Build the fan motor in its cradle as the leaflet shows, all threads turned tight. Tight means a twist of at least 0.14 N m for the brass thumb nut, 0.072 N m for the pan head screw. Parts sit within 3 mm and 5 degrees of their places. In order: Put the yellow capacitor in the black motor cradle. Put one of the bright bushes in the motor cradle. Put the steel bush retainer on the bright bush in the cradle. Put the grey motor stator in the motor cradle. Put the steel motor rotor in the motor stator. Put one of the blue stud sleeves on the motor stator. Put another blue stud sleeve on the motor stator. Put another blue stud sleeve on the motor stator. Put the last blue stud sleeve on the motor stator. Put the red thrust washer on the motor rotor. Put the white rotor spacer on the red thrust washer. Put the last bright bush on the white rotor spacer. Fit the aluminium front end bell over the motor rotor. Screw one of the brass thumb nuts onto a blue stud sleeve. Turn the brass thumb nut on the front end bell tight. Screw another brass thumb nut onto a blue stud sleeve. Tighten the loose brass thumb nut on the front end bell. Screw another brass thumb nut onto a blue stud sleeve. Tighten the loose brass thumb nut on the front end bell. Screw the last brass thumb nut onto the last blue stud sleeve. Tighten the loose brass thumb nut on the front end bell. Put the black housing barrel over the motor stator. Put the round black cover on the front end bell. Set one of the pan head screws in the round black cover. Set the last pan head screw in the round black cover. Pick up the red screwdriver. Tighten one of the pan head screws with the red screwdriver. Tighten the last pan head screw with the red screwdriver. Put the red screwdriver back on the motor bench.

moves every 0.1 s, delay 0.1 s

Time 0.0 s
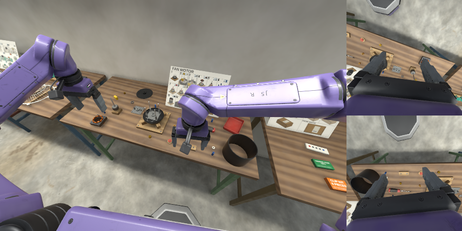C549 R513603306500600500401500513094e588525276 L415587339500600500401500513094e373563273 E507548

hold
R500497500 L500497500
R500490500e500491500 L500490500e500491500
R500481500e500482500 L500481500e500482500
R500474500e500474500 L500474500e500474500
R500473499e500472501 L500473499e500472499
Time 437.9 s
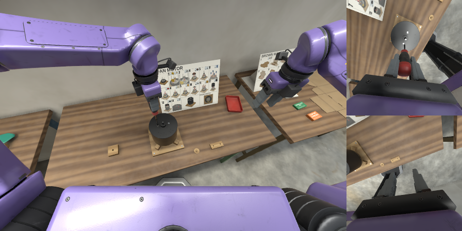C558 R583589321500600500600500507046e630561257 L480591321500600499552499415029e408518281 E500557

L501498499500419501500
L500499499500419501500e510488490
L500498499500419501500
L500498500500419502500
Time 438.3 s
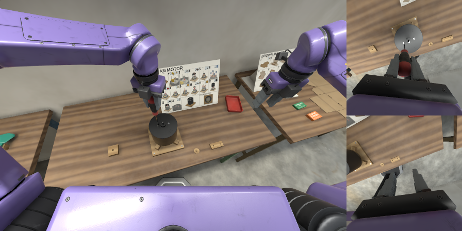C558 R583589321500600500600500507046e630561257 L480591321500600499599500483029e410515279 E500557

L500498500501419502500
L500498500500419502500e515485487
L501498500501423501500
L500499499500442501500
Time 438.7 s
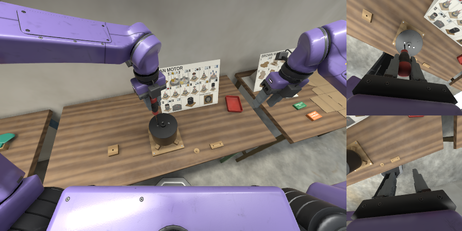C558 R583589321500600500600500507046e630561257 L480590321499600499577501563029e414511276 E500557

hold
hold
L500500500500495500500
hold
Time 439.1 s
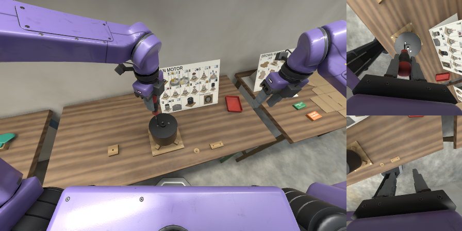C558 R583589321500600500600500507046e630561257 L480590321499600499547502588029e417508273 E500557

hold
L500499500
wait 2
L498503501
L497507502
L497509502
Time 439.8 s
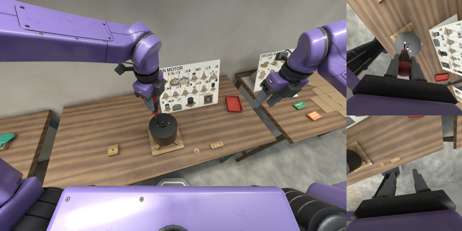C558 R583589321500600500600500507046e630561257 L480590321499600499547501589029e417508273 E500557

L498509502
L499508501501499500500
L499507500
L499506500
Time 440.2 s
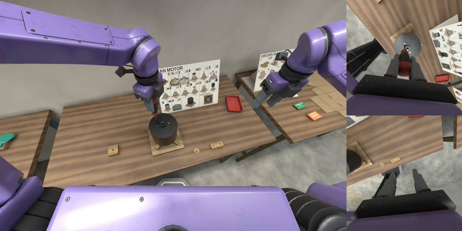C558 R583589321500600500600500507046e630561257 L479593322499600499546501589029e417509274 E500557

L500505500500504500500
L500504500500524500500
L500503500500548500500
L500503500500567500500
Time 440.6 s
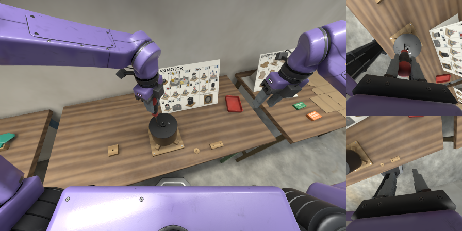C558 R583589321500600500600500507046e630561257 L479594322499600499550501586029e417509275 E500557

L499503501500577500500e487513510
L499503501500581499500
L499503501499582499500
L500503500500583500500
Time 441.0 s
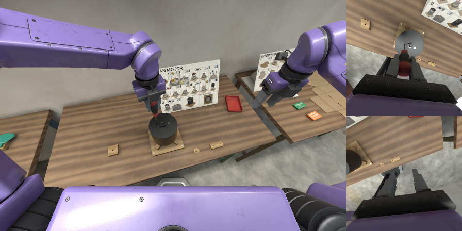C558 R583589321500600500600500507046e630561257 L479594322498600500595501531029e413513278 E500557

L500503500500583500500e489511509
L500503500500583500500
L499503500500583500500
L499503501499583500500
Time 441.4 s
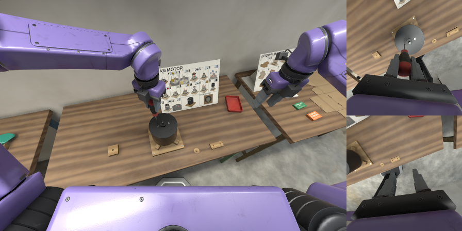C558 R583589322500600500600500507046e630561257 L479594322499600501585502448029e410516281 E500557

L499503500500584500500
L499503501499583500500e493510506
L500503500500583500500
L500503500500583500500
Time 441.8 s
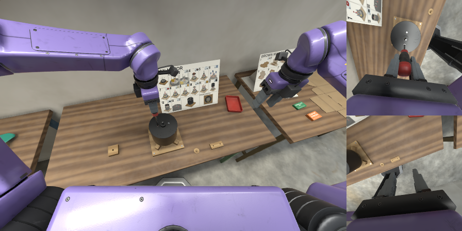C558 R583589321500600500600500507046e630561257 L479594322500600501515501401029e407520283 E500557

L500503500500583500500
L499503500500584500500
L499503500500583500500
L499503500500583500500
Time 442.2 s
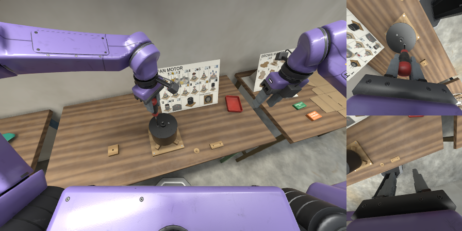C558 R583589322500600500600500507046e630561257 L479594322501600501434501425029e406522284 E500557

L499504500500583500500e499506504
L499504500500583500500
L500504500500580500500
L500504501500559500500
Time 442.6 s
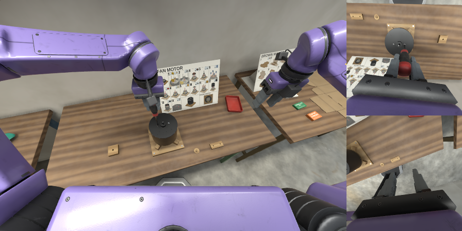C558 R583589322500600500600500507046e630561257 L479594322501600500400501501029e404524286 E500557

L500504501500536500500
hold
hold
hold
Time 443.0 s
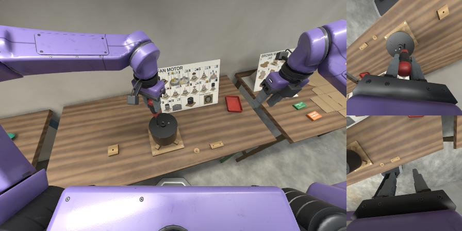C558 R583589322500600500600500507046e630561257 L479594322501600499413501549029e405525286 E500557

hold
L500498501500496500500
L500493501500489500500
L500491501500470500500
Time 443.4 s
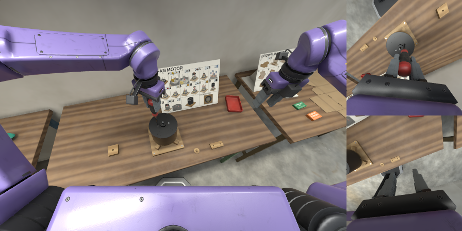C558 R583589322500600500600500507046e630561257 L479594322501600499414501551029e405525286 E500557

L500491500500450500500
L500495499499434500500
L500497499499425500500e504492496
L500499500499422501500
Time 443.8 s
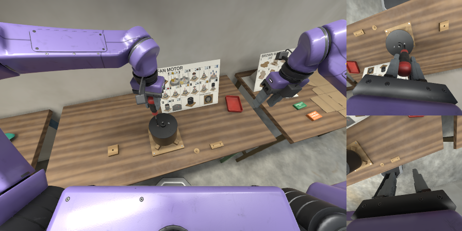C558 R583589321500600500600500507046e630561257 L480592322501600499401501512029e405523285 E500557

L500499501499421501500
L500499501499421501500
L500499501499421500500
L500498500499421500500e504492494
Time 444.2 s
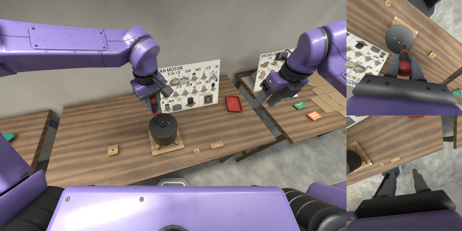C558 R583589321500600500600500507046e630561257 L479592322501600499424500435029e406521284 E500557

L500498500499421500500
L500498500499421501500
L500499500499421501500
L500499500499421501500
